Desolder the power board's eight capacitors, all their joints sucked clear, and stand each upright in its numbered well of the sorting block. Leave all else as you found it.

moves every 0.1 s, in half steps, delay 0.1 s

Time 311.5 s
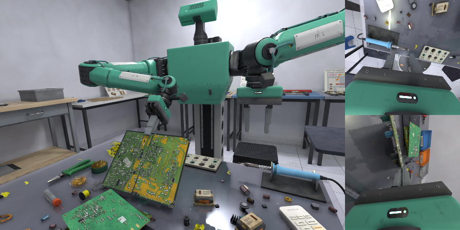C513 R478543384470568433469427440002e408491451 L560544373500600500409500542040e649467388

R488432502508514474500
R486450503510516473500
R486460503510516473500
R487464500509516471500
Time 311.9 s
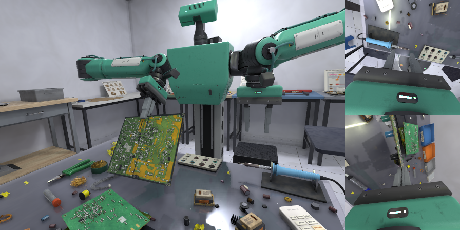C513 R475531384477579443448441438002e404488456 L560544373500600500409500542040e649466388

R486470503511516471500
R484474503512518473500
R484478503510516473500
R484480501509516471500
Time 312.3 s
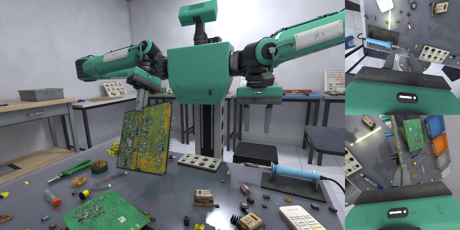C513 R472526384489588454430460441002e400489460 L560544373500600500409500542040e649466388

R484484501509518471500
R484486503510516473500e486504520
R484490503512516473500
R484492503511516471500
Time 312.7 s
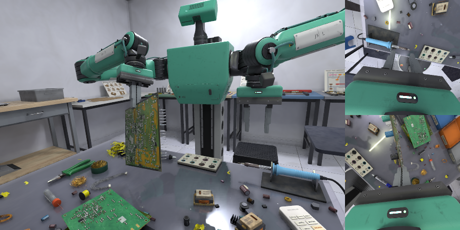C513 R469524384504593464416483448002e397490464 L560544373500600500409500542040e649466388

R483498506510516473500
R483500506512518473500
R482500504511518471500
R482502504511516471500
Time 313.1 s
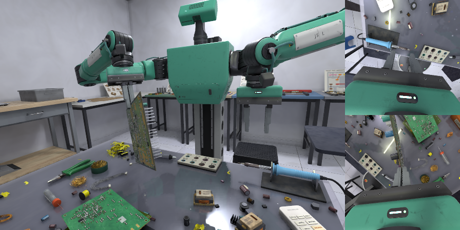C513 R465524385520594472409507459002e394495469 L560544373500600500409500542040e649466388

R483504506512516473500
R483508506510516473500
R483512506509516471500
R484514508511516471500
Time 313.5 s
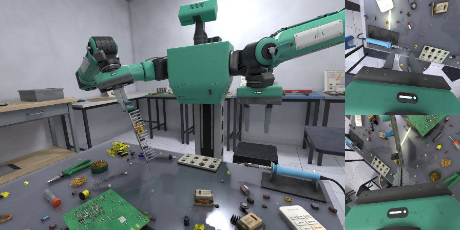C513 R461527385536590477409530472002e392501474 L560544373500600500409500542040e649466388

R484518508511516471500
R484520508511516471500
R484524508512516473500
R486526507512516473500
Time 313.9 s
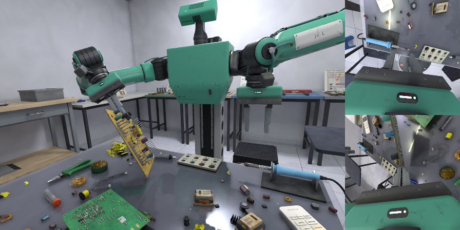C513 R458532386553583481415551487002e390508480 L560544373500600500409500542040e649466388

R486524509511518471500
R487520511511516471500
R485508512511516471500
R487498511513516470500
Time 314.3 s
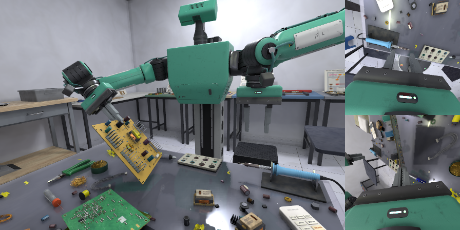C513 R454537388567572481427569503002e389514487 L560544373500600500409500542040e649466388

R486494509513516470500e497514522
R488494508510514473500
R494496506505510484500
hold
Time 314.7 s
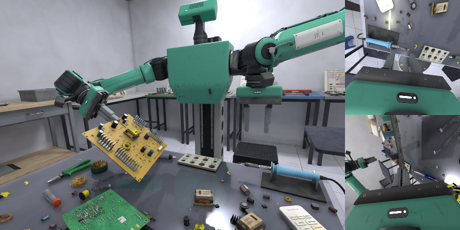C513 R452536389577561479441580516002e388517491 L560544373500600500409500542040e648466388

R501496504499500498500
hold
R501496502
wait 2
R503496501499500496500
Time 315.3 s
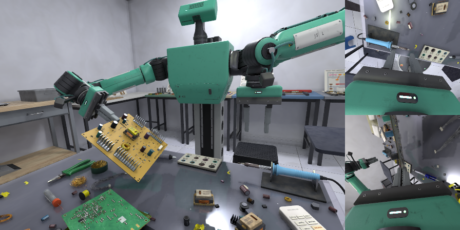C513 R452536389577561479442580516002e388517491 L560544373500600500409500542040e648466388

hold
hold
hold
L479474501496512508484
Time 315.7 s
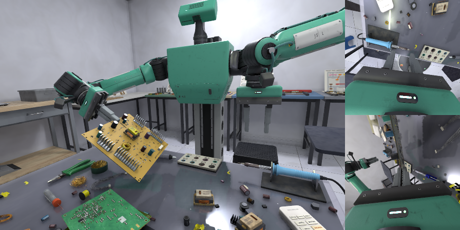C513 R452536389577560479442580516002e388517491 L560544373500600500409500542040e648466388

L455454499494526515500
L443464501493532515500
L441484499493532515500
L438498498493532515500e468496481
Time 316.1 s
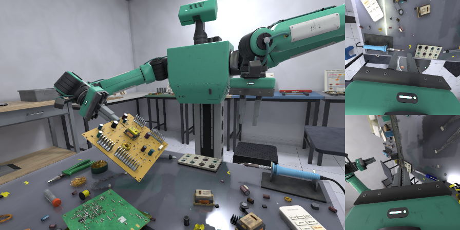C513 R452536389577560479442580516002e388517491 L550537372491600497419494559024e645464386

L438502498493532515500e466498480
L437504501493532515500e468504479
L437504503493532517500e466508480
L437506503493532517500
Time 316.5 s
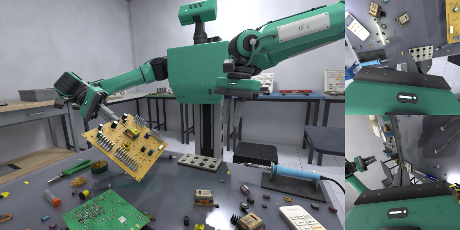C513 R452536389577560479442580516002e388517491 L536538371479598495437490577024e637464382

L437508501493532515500
L437508501493532515500
L437508503493532517500
L437508503493532517500
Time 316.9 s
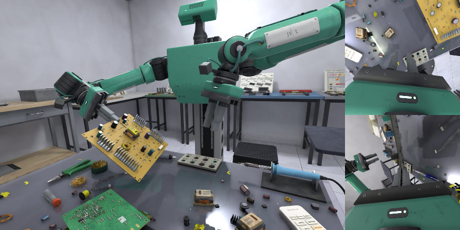C513 R452536389577560479442580516002e388517491 L522540371466594497459488591024e630468377

L437508503493532515500e460516482
L437508503493532515500e463516483
L439508502493532517500e461524484
L442508503493530517500
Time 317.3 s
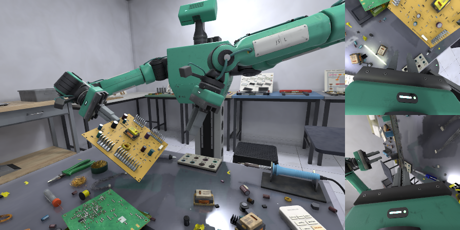C513 R452536389577560479442580516002e388517491 L507542371456590502484490598024e622472374

L442508503493530515500
L442508505493532515500
L444510504493532517500
L453514506493532517500
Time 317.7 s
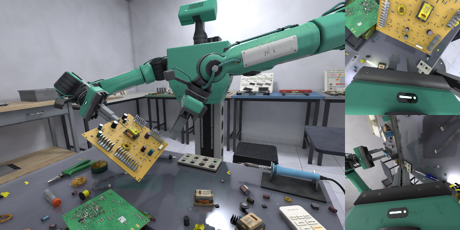C513 R452536389577560479442580516002e388517491 L494544371447584509509495599024e614479371

L465514508494530515500
L483508506497518510500
hold
hold
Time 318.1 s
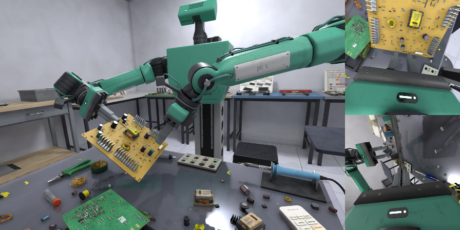C513 R452536389577560479442580516002e388517491 L488547372442580516527500596024e611485370

L503496501
L499500503
L486516507501500502500e480506496
L471532514
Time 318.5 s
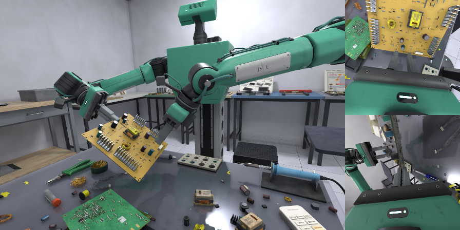C513 R452536389577560479442580516002e388517492 L487547372442579516526500596024e610485369

L471534514501500502500
L478528510
L489518506
L495508504
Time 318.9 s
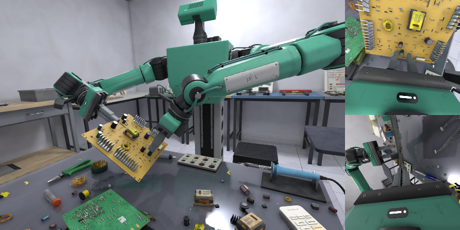C513 R452537389577560479442580516002e388517492 L481554374441579517527499596024e604489369

L499502503
L501500502
L501498502500500500476
L503498501
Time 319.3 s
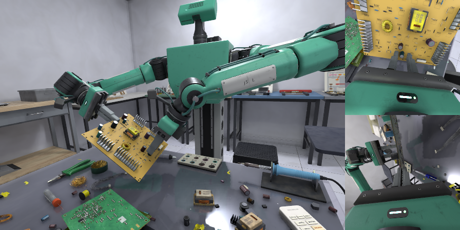C513 R452536389577560479442580516002e388517492 L480555374441579517527499596024e603489368

L503498501
hold
hold
L506492500
L508488499
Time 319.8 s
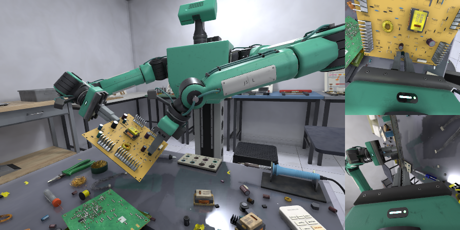C513 R452536389577560479442580516002e388517491 L481555374441579517527499596011e604489368

L508490499
hold
hold
hold
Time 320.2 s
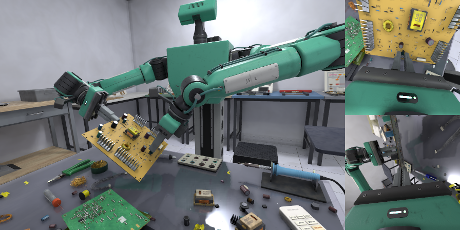C513 R452536389577560479442580516002e388517492 L482554374441579517527499596011e605489369

L528474501499500496500
L554454504497500492500e542462506
L567470523496500489500e539462508
L567502547496502482500e530472507
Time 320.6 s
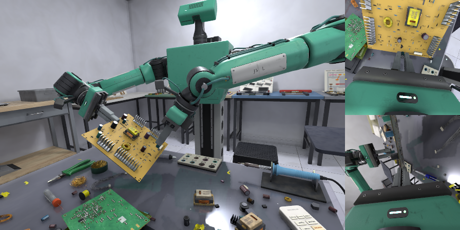C513 R452536389577560479442580516002e388517491 L491549376445582515526500596011e612482370

L563524559495502480500e516476505
L558536563493500481500
L553538562493500481500
L553540562496500482500
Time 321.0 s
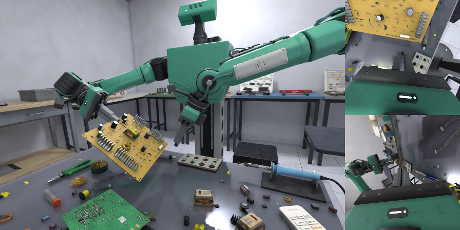C513 R452536389577560479442580516002e388517491 L503556389457590512527500596011e615478371

L551546561496500482500
L546552554495500485500e486506496
L536564543495500487500e475516494
L525568529497500491500
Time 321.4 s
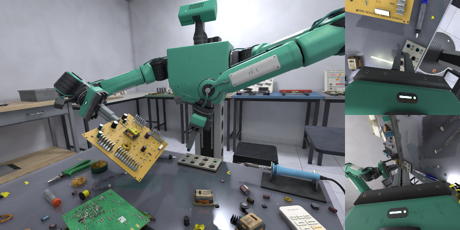C513 R452536389577560479442580516002e388517491 L513568400468594509526500596011e612480370

L514544516
L506514506499500498500
hold
hold
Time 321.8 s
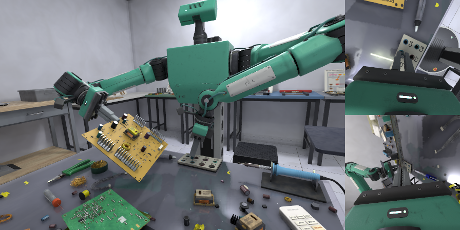C513 R452536389577560479442580516002e388517491 L515574402470595508526500596011e611483370

L502508499
L503518497
L501516497
L502508499
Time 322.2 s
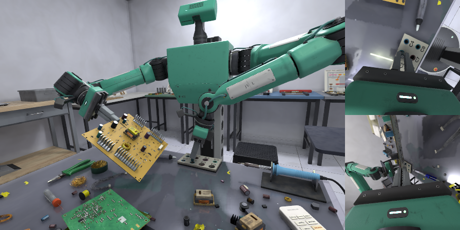C513 R452536389577560479442580516002e388517491 L515577402470595508526500596011e611485370

L503506501
L503506501
L504504501
L506502500499500498500
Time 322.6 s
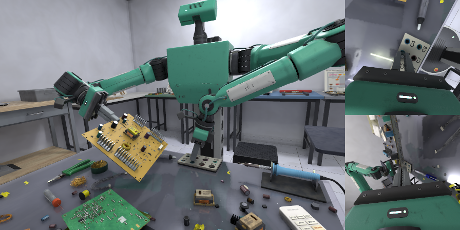C513 R452536389577560479442580516002e388517491 L515578401470595508526500596011e611486369

L504502501497500486500
L503502503493500473500
R501496502 L499504503490502465500e407470494
L499506503490502465500
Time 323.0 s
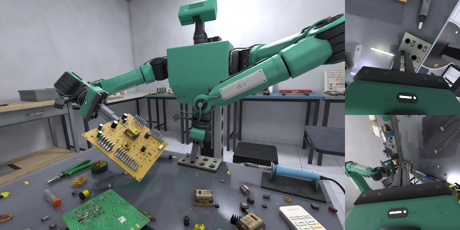C513 R452536389577560479442580516002e388517492 L515579401486599504527500596011e599482368

L499504503493500479500
hold
hold
hold
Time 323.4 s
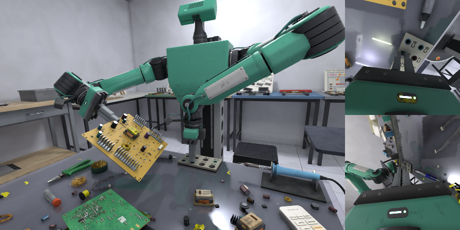C513 R452536390577560479442580516002e388517492 L514579401496600501527500596011e592480368

L503492501503500509500
L503482501506500517500
L503482501506500523500
L503488501507500525500
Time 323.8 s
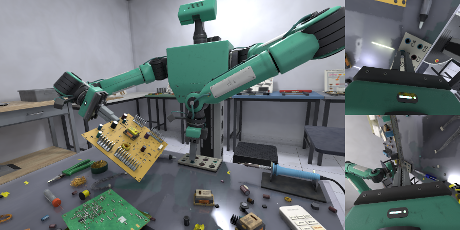C513 R452536390577560479442580516002e388517492 L514577401485599504527500596011e600481368

L503494503508500525500
L503496501506500523500
L503496501503500514500
hold
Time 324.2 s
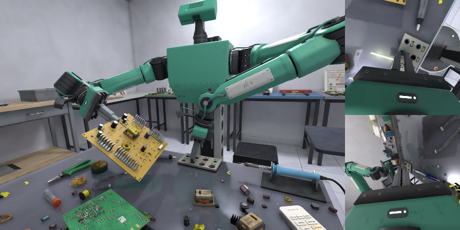C513 R452536389577560479442580516002e388517492 L515576401470595508527500596011e611485370

hold
hold
hold
hold
L499504503501500504500
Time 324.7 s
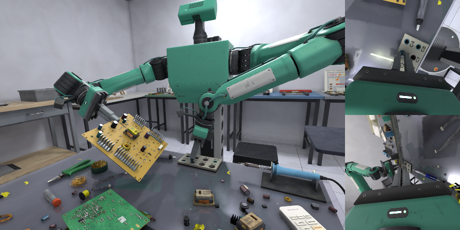C513 R452536389577560479442580516002e388517492 L515576401470595508527500596011e611485370

L497508503502500506500
L499508503502500506500
L501506502
L504504501
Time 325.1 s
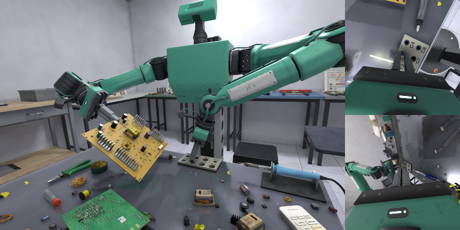C513 R452536389577560479442580516002e388517492 L514578402467594509527500596011e612487370

L506504500499500496500
L504504501495500485500
L501504502493500473500
L497508503491500467500e411474493
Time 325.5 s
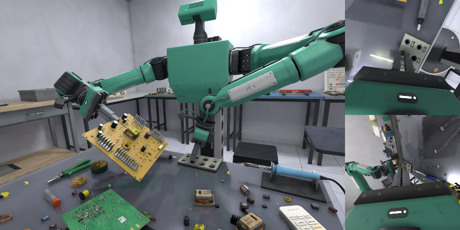C513 R452536389577560479442580516002e388517492 L515578401474596507527500596011e606485369

L495510504491500467500
L495510504493500481500
L497510503498500494500
hold
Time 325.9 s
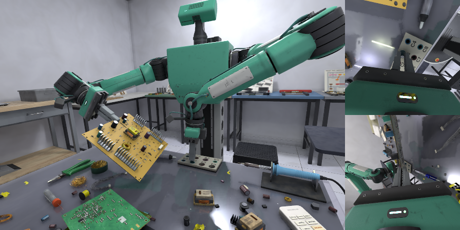C513 R452536390577560479442580516002e388517491 L514578401493600502527500596011e594480368

hold
L501500504501500510500
L501492504504500518500
L501490504508500523500
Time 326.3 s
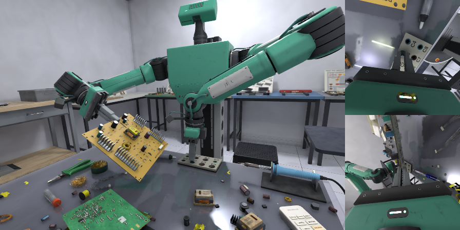C513 R452537389577560479442580516002e388517491 L514578402488599503527500596011e598482368

L504490501508500523500
L504492501506500523500
L504492501506498523500
L503496501505498515500
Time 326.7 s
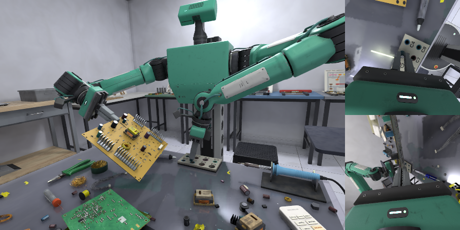C513 R452536390577560479442580516002e388517492 L514576402471596508527500596011e611485370

L503498501502500506500
hold
hold
L500504500497500491500
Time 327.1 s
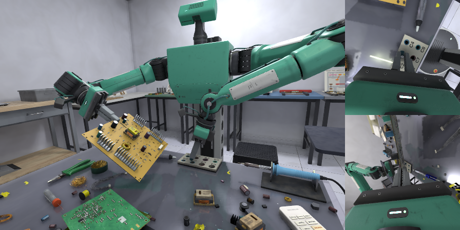C513 R452536389577560479442580516002e388517491 L514576402467594509527500596011e613486370

L500508500494500483500
L500510500495500487500
L500508500e482498498
L504504501e496498499
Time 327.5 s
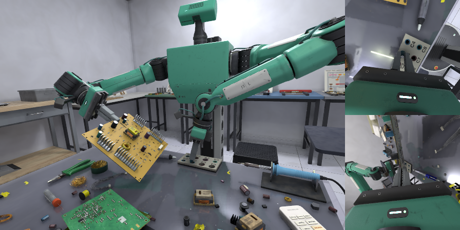C513 R452536389577560479442580516002e388517491 L514578401475597507527500596011e607485369

L506502500499500498500
L504502501495500487500
L500502500493500473500
L496504501491500467500
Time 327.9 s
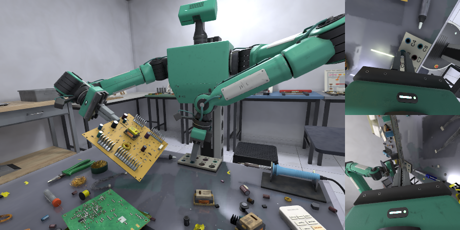C513 R452536389577560479442580516002e388517492 L515578401482598505527500596011e600482368

L495506504489500468500
L497502503493500479500
hold
hold
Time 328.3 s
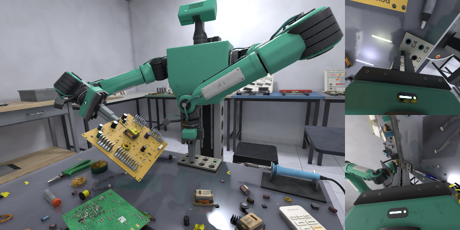C513 R452536390577560479442580516002e388517491 L514579401502600500526500596011e588480368

L500502500497500497500
L498502501497500492512
L499502503498500494500
hold
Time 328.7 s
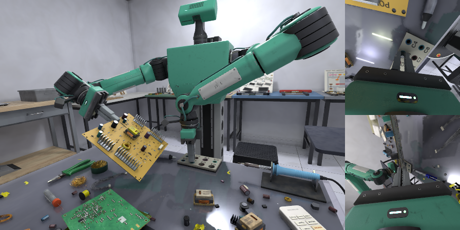C513 R452536390577560479442580516002e388517492 L514579401505600499526500596022e585480369

L503500501
L502492499
L490460491503500508500e519476500
L478426478506500517500e541460503
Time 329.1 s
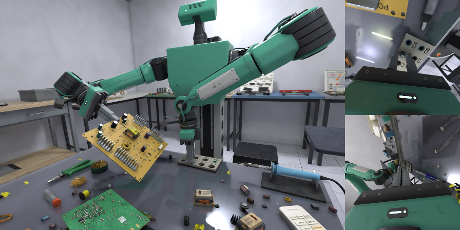C513 R452536390577560479442580516002e388517492 L513578401505600499526500596023e587478369

L464420464507500525500
L452426453509500531500
L448434446509500533500
L445442445510500535500
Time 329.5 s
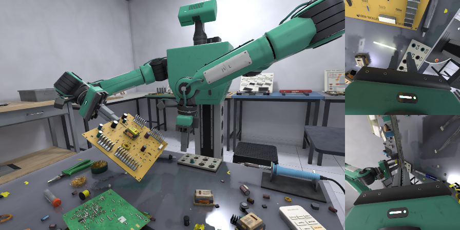C513 R452536390577560479442580516002e388517491 L504561392485599504527500596023e598474369

L445444445510500535500
L446446447509500533500e523522498
L442450448510500535500e512526498
L441460453510500535500e508534497
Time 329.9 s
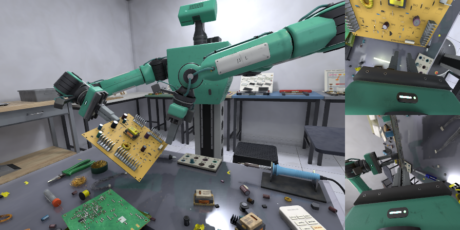C513 R452536389577560479442580516002e388517492 L492549380460591511527500596023e604479369

L438488467509500533500
L437512484507500527500
L461516497504500518500
L488506502
